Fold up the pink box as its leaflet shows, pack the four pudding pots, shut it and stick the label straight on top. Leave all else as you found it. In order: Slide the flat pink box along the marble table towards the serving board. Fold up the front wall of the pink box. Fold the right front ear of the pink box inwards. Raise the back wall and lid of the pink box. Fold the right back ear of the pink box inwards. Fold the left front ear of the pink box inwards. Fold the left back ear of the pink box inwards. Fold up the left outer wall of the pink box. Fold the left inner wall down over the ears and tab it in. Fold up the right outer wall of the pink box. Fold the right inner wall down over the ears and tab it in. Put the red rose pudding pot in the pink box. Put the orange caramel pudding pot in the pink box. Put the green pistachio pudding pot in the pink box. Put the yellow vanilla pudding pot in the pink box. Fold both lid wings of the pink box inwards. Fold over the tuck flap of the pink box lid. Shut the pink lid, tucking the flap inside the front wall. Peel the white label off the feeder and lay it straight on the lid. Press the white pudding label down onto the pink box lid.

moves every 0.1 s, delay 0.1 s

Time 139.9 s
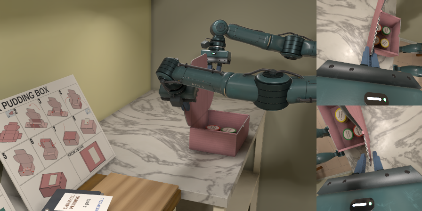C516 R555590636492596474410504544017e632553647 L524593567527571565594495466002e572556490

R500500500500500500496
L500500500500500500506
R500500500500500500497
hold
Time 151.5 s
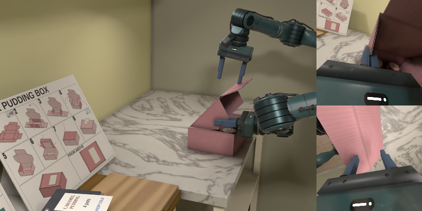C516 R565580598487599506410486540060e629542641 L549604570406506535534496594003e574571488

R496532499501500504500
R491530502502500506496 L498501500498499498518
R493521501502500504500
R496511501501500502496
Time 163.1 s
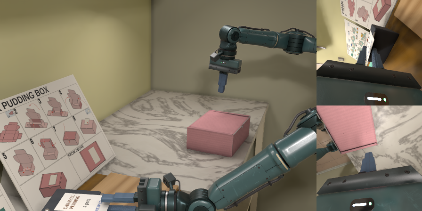C516 R561594623492600504411491544000e634548649 L473613449401505510505600499014e588566446

L500500500500500500497
hold
L500500500500500500497
hold
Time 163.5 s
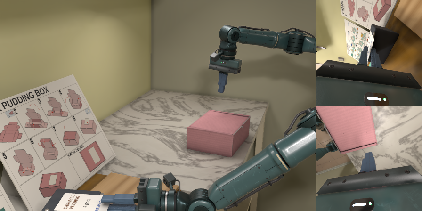C516 R561594623492600504411491544000e634548649 L473613449401505510505600499007e588566446

L500500500500500500497
hold
hold
hold
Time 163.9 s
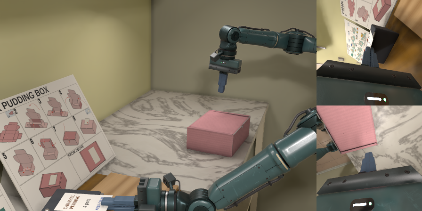C516 R561594623492600504411491544000e634548649 L473613449401505510505600499000e588566446

hold
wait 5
L499492500
L498484500
L498478500
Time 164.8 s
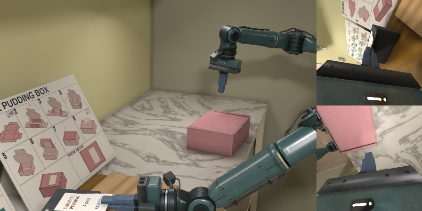C516 R561594623492600504411491544000e634548649 L472610449401505510505600499000e588564445

L500476500
L501473499
L502472500
L501481500
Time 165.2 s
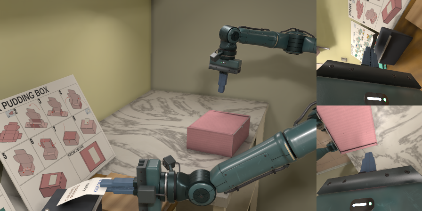C516 R561594623492600504411491544000e634548649 L473599449401505509505600500000e592558439

hold
hold
hold
R492501482 L513500519500501500500e505492494
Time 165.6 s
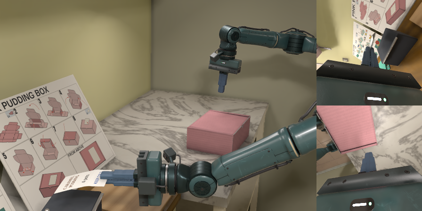C516 R561594623492600504411491544000e634548649 L473597449401505510505600500000e592558439

R486501467 L526499538500503500500
R489501474 L531499545500503500500
R496500491 L531500545499503500500
L532498547499503500500
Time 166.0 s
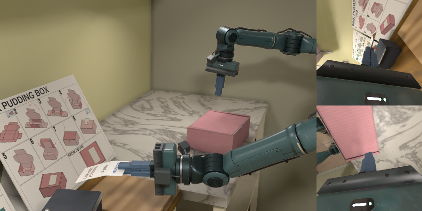C516 R557594613492600504411491544000e629548643 L484597467401505514505600499000e597555434

L531498546500504499500
L530499545500504499500e499496500
L530499546500504500500e496495503
L531499546500503500500
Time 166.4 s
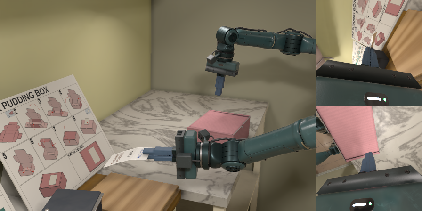C516 R557594613492600504411491544000e629548643 L497596487402506519506600499000e597553433

L531500545500503500500
L531500545500504500500
L531499546500504500500
L531499546500503499500e484501518
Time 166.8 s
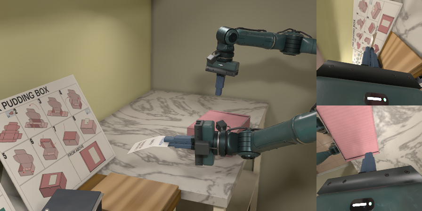C516 R557594613492600504411491544000e629548643 L510596507403506523506600498000e593554437

L531499546500503500500e481499522
L530499546500504500500e481502525
L530500545500504500500e481502526
L531499545500504500500
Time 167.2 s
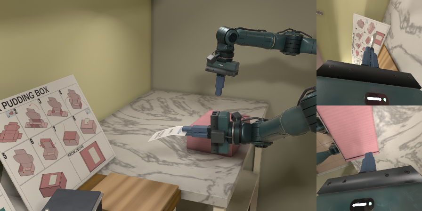C516 R557594613492600504411491544000e629548643 L523595527404507528507600498000e585555447

L531499546500503500500
L531499546500503499500
L531499546500504499500e483505542
L531499545500504500500
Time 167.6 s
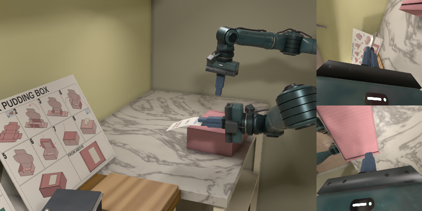C516 R557594613492600504411491544000e629548643 L536595547406508533507600498000e577558463

L531499546500503500500
L531500545500503499500
L531499545499504499500e495509548
L531499545499504500500e498507551
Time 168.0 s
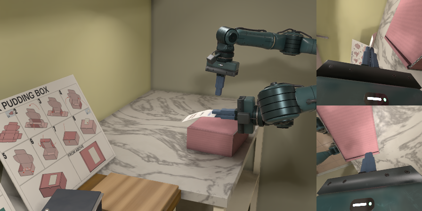C516 R557594613492600504411491544000e629548643 L549595567408509538508600497000e573562483

L531499546500503500500e501509550
L531500545500503500500e505511549
L530502543500503500500e508511546
L525512535500503500500e509512537
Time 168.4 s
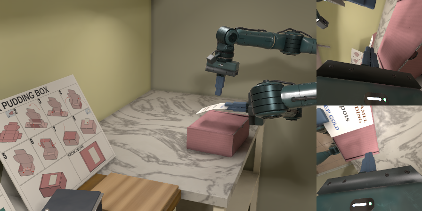C516 R557594614492600504411491544000e629548643 L562595587409508542507600496000e574566504

L518521525
L509526512500501500500
L504526503
L502522498
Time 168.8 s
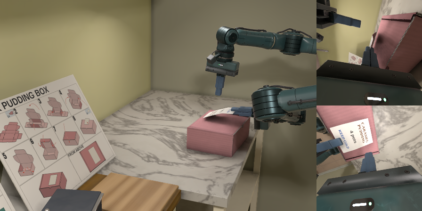C516 R557594613492600504411491544000e629548643 L567605594410508543507600496000e577573512

L502517498
L502509499
L501503500
hold
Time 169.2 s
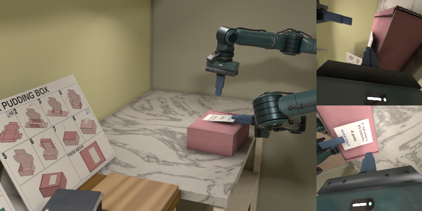C516 R557594613492600504411491544000e629548643 L567609593410508543507600496000e578576512

hold
R493516487500499500500
R487531475 L501500499
R486536473e486513479
R489531479
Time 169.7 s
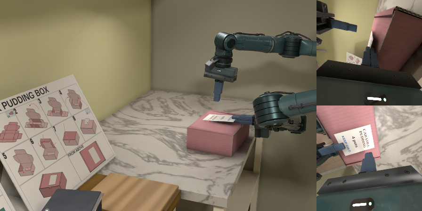C516 R554603607492600504410492543000e625553637 L568609593410508543507600496000e578576512

R493524487
R497518495 L500500499
R499514500
R500513500
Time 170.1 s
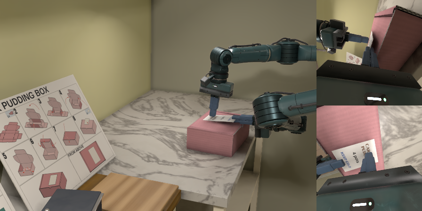C516 R552612602492600504410491543000e623557633 L568609593410509543507600496000e578576512

R500510500
L501500500501500499515
L501499500
L501498500
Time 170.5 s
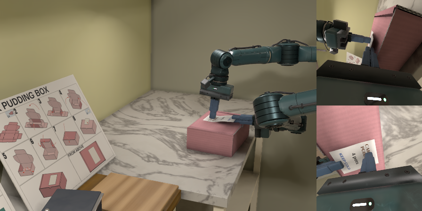C516 R552613602492600504410491543000e623557633 L568608593410508543507600497009e578576512

L501500500
L503499499
L511499495e501499503
L517499489
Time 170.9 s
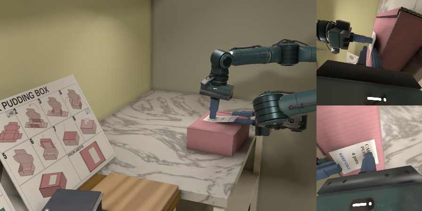C516 R552613602492600504410491543000e623557633 L569607592410509543508600496015e578575512

L514498479
R501507499500500499528 L505497469
R505498497 L495496463
R514489493498499497500 L489495459e492497458
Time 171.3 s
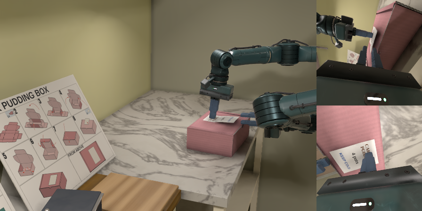C516 R551613602492600504411490544007e623556634 L574606582410509544508600496015e576575503

R527486486497500495500 L488493458e496503448
R533491484497500494500 L487494457e500502445
R524504488498500495500 L486495457e502495446
R510512495 L488495460e507496447
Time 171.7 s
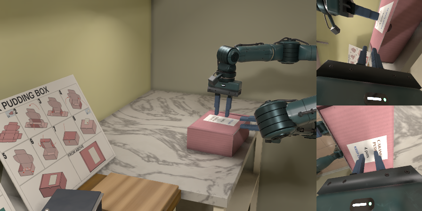C516 R563609597498600501410498543028e626556638 L569604563410509543508600497015e576574480

R503515499499500499500 L492496475e507499464
R501514500 L497499491e504502487
R500509501
hold
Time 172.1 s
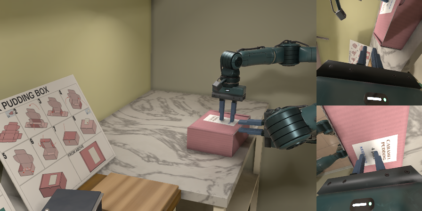C516 R564613596499600500410499543028e626558638 L567602555410509543508600497015e578574471

R500508501
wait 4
L498501501
hold
hold
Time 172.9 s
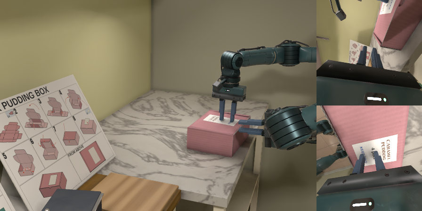C516 R564613596499600500410499543028e626558638 L566603555410509543508600497015e578574471

hold
R500497501 L499501501500500500535
R501486502500500499522
R505475506
R512470510
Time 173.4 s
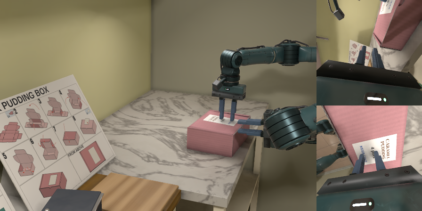C516 R564610597500600501410499543038e627556640 L566603555410509543508600497029e578574471

R519471516e515485521
R524473520e519486524
R527473522e522487525
R525474521e521489522
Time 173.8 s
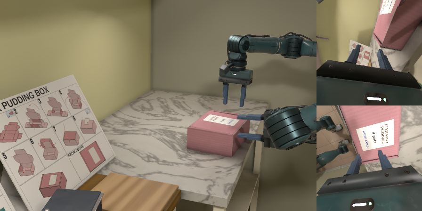C516 R573597604499600500410499543050e635550650 L566603555410509543508600497050e578574471

R516484513e512493512
hold
R500501500
hold
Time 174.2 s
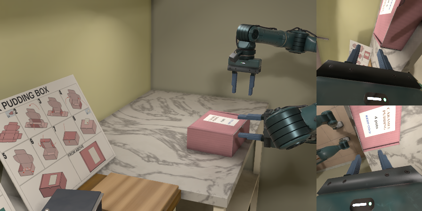C516 R578591609500600500410499543050e638548653 L566603555410509543508600497050e578574471

hold
R500500500
L501500499
hold
hold
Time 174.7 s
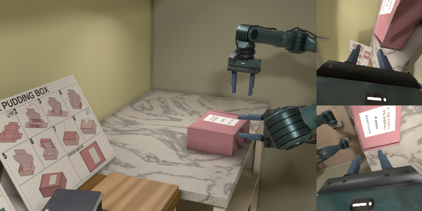C516 R578591609500600500410500543050e638548653 L566603555410509543508600497050e578574471

L500500500
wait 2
L498493485
L496487470
L495484463
L494484464e515477456
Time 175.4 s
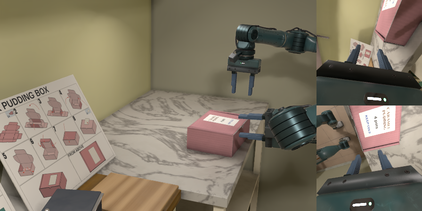C516 R578591609500600500410500543050e638548653 L566599547410509543508600497050e581569458

L494488470
L496494483
hold
L500500500
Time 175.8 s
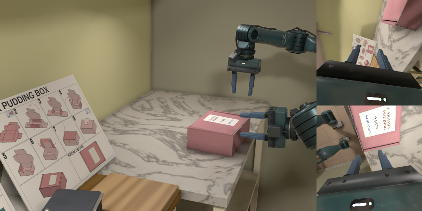C516 R578591609500600500410500543050e638548653 L564595536410509543508600497050e586564448

hold
hold
hold
hold
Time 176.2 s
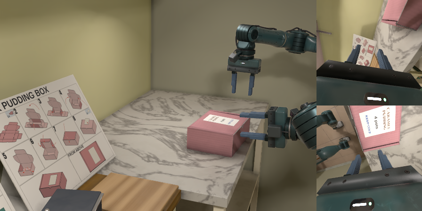C516 R578591609500600500410500543050e638548653 L564595536410509543508600497050e586564448

hold
hold
hold
hold
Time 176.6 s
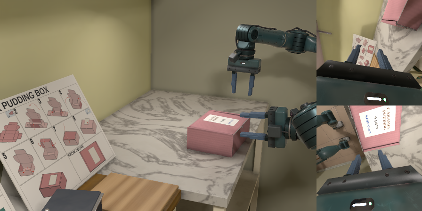C516 R578591609500600500410500543050e638548653 L564595536410509543508600497050e586564448

hold
hold
hold
hold
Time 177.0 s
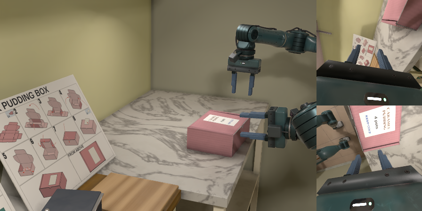C516 R578591609500600500410500543050e638548653 L564595536410509543508600497050e586564448

done
